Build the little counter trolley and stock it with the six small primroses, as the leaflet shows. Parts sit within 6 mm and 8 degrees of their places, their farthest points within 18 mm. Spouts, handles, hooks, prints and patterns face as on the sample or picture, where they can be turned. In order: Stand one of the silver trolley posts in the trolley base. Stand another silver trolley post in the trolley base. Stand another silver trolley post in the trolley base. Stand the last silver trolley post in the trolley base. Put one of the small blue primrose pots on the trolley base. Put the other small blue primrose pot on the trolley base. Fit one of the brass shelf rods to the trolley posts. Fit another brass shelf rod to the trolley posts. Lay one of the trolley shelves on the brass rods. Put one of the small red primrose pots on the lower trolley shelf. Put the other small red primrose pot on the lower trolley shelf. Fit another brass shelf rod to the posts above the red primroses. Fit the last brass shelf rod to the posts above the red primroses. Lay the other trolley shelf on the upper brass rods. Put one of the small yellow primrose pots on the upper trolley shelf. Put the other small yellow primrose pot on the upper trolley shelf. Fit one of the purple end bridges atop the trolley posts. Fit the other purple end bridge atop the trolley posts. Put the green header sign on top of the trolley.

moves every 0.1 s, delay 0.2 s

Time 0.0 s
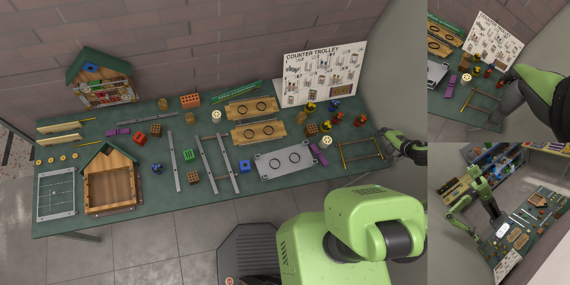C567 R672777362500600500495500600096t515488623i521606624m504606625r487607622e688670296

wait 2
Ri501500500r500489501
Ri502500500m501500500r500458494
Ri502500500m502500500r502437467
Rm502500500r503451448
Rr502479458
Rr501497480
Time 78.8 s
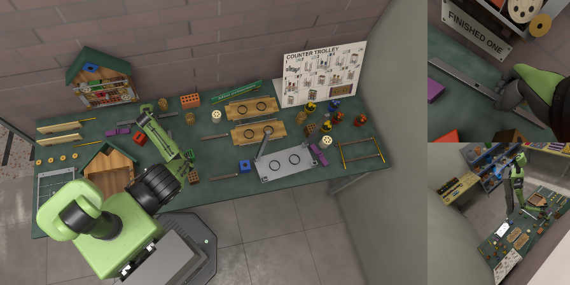C567 R412840430497600506481494598016t514530625i524561626m506562625r490540566e465787346

R502502500t502517494i499493497m499494497r500500499
Rt504532486i498486494m499487493r500500497
Rt505540480i497481491m498482490
Rt505538481r500500497
Ri495481492r500500497
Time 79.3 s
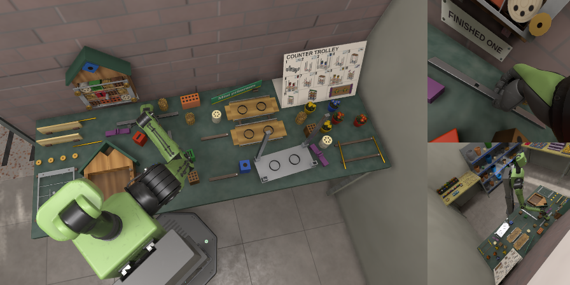C567 R412841430497600506481494598012t515533624i524560625m507560625r490540564e465787346

Ri495481492m502482491
Rr500500497
Ri498480491r500495501
Rr500496501
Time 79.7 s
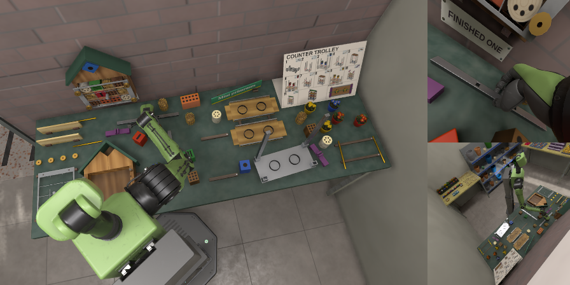C567 R412841430497600506481494598011t514534624i522560625m503560624r490540561e465787345

Rr500496502
hold
Ri499479491
hold
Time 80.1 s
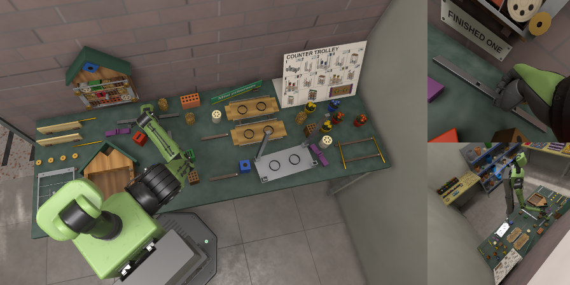C567 R412841430497600506481494598011t515534624i521560625m503560624r490536561e465787345

hold
hold
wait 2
R500497500
R501493498
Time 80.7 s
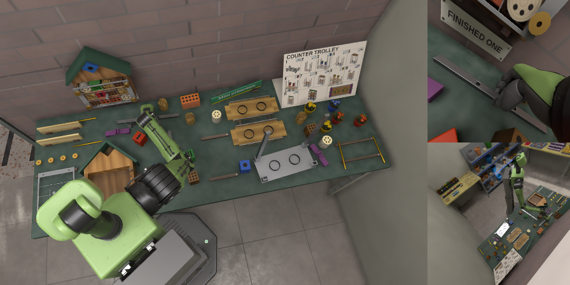C567 R412841430497600506481494598011t515533624i522560625m503560624r490535562e465787345

R501487497
R501483494501500499500
R501479489
R501478485
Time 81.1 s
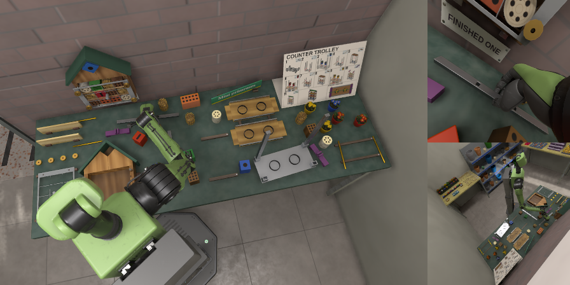C567 R413836428497600506481493598011t515533624i522560625m503559624r490535562e467788345

R501479485
R501483486
R501488490
R500493494
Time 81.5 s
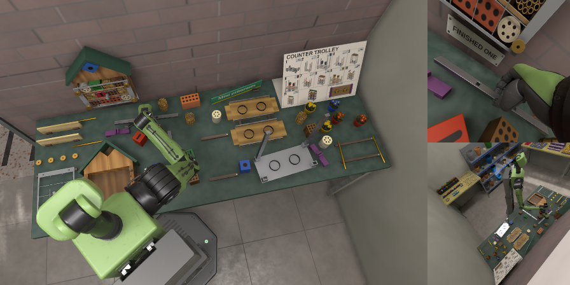C567 R413828422498600507481493598011t515533624i522560625m503559624r490535562e471788342

R500496497
hold
hold
R499500500
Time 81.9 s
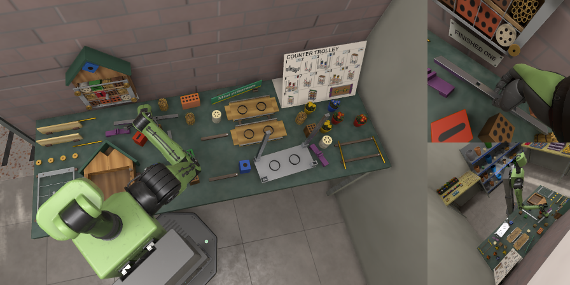C567 R413826420498600507482493598011t515533624i522560625m503559624r490535562e472788342

hold
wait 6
R500496498501500501500
R500491495502500502500
R498484491504500505500
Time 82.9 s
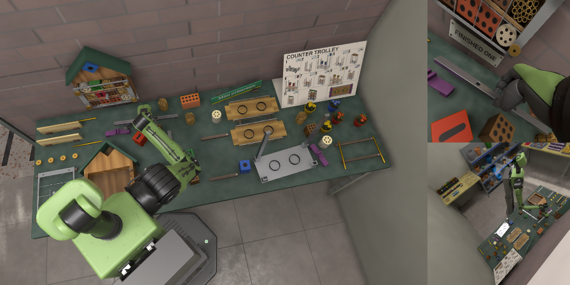C567 R413826420498600507482493598011t515533624i522560625m503559624r490535562e472788342

R495478486505499509500
R490474480505500512500
R486471476504500514500
R483471474502501516500
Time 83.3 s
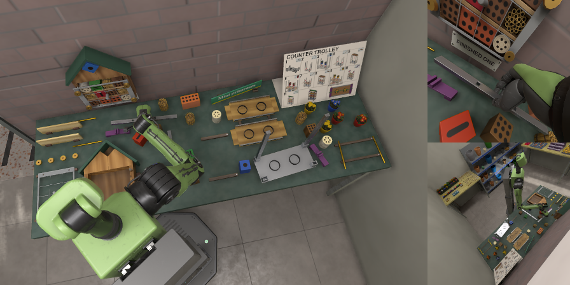C567 R412820417490599512482487597011t515533624i522560625m503559624r490535562e476789339

R482473474500502517500
R482474475499502517500
R483475475498502517500
R484475476497503517500
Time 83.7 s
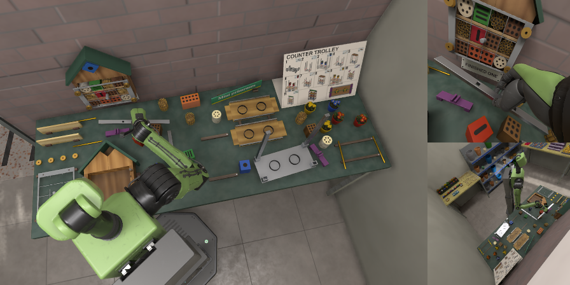C567 R404807407469594516488479597011t515533624i522560625m503559624r490535562e480790334

R486476477497503516500
R487477479496503516500
R488478481496503515500
R491482485497502512500
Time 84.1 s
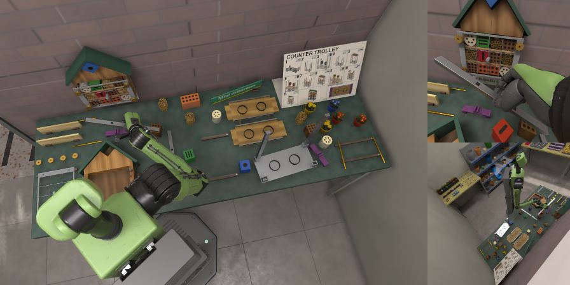C567 R396795396445582515498480598011t515533624i522560625m503559624r490535562e479792326

R493486488497502509500
R495491492498501507500
R497494495499501504500
R499497497499500502500
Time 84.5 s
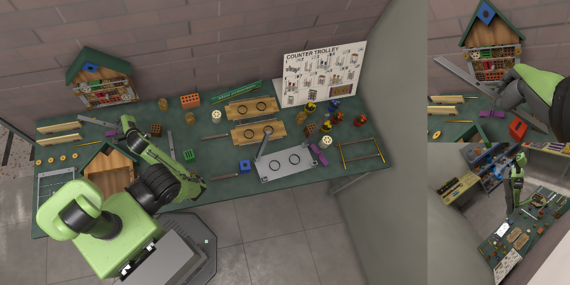C567 R392787390432572514505485599011t515533624i522560625m503559624r490535562e477794323

hold
hold
hold
B499500498
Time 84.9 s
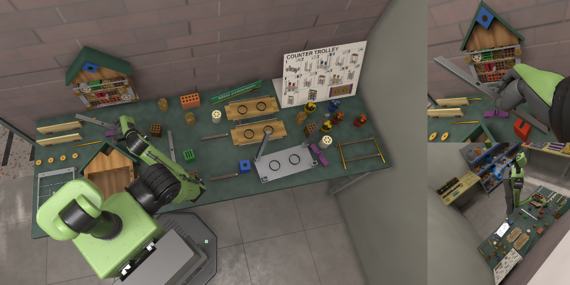C567 R391786390430571514505486599011t515533624i522560625m503559624r490535562e477794322

R500500500500500500500 B497500492
B495500483
B492500474
R501499500 B489500465
B486501457
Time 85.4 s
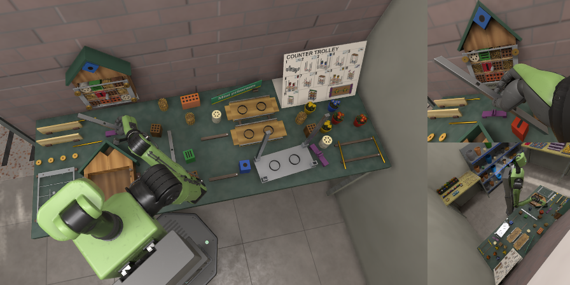C567 R396786390431571516509486599011t515533624i522560625m503559624r490535562e481794319

R501499499 B484501449
R502499499 B482501444
B479501438
B477501431
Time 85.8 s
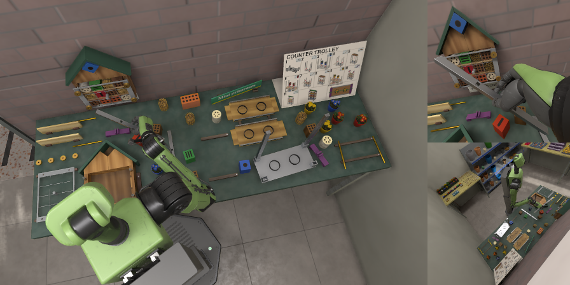C567 R418786390434571525522486597011t515533624i522560625m503559624r490535562e493794308

B476502426
B475502422
B474502420
B474502419
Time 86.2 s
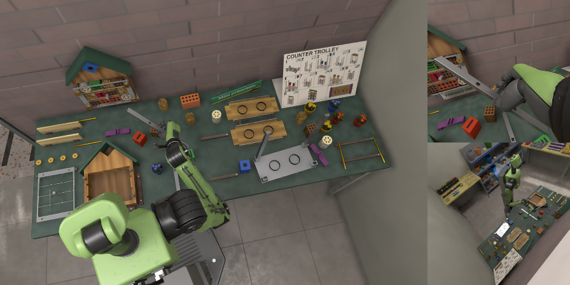C567 R451786385441571539541486590011t515533624i522560625m503559624r490535562e508794287

B473502416
B473502417
B473502417
B474502419
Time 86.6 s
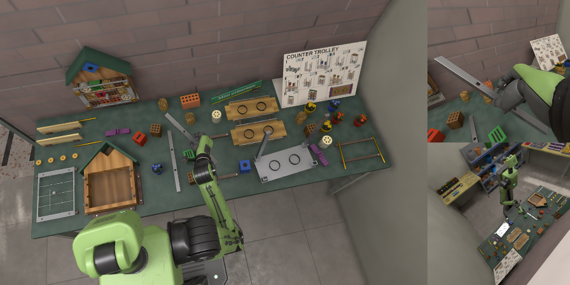C567 R487786369452571552562486577011t515533624i522560625m503559624r490535562e518794261

B474502422
B476502426
B477502430
B479502436
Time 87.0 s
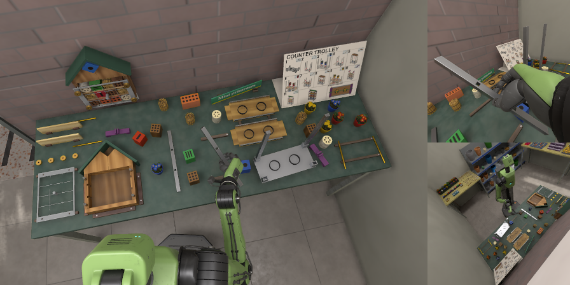C567 R517786347465570562579486560011t515533624i522560625m503559624r490535562e522794234

B481502443
B483501449
B485501457
R500500501 B488501464
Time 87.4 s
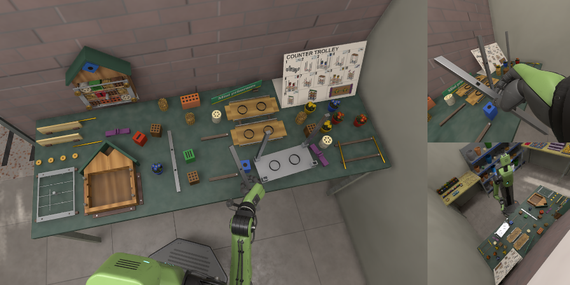C567 R537786324478570567589486544011t515533624i522560625m503559624r490535562e521794214

B491501471
B494501480
R499500502 B497501489
hold
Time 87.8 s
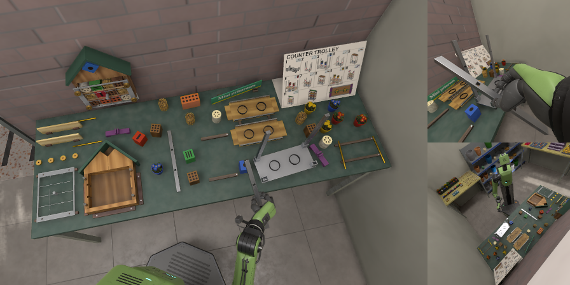C567 R545786310485570569593486535011t515533624i522560625m503559624r490535562e519794204

hold
hold
hold
R499499501501500500500 B500500500
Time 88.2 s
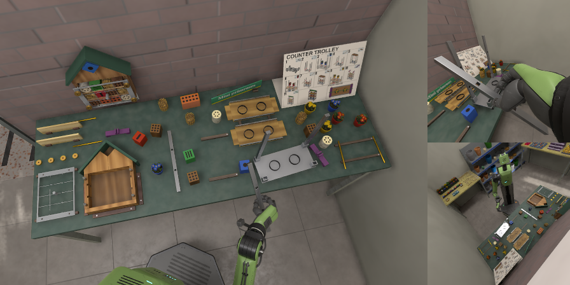C567 R546786309485571569593486534011t515533624i522560625m503559624r490535562e518794204

R499497503503500500500
R500494509507500502500
R501491514511501503500
R502488520514501505500
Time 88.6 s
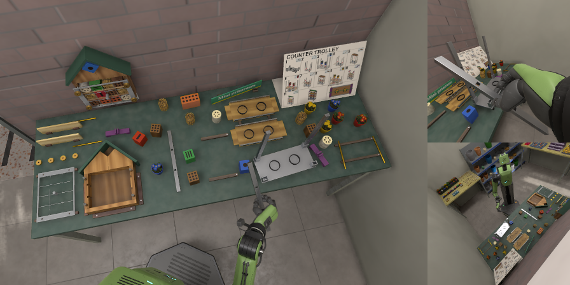C567 R546785310485568571593485534011t515533624i522560625m503559624r490535562e518794204

R503488522516501506500
R504489523516501506500
R506489523516501506500
R508491523517501506500
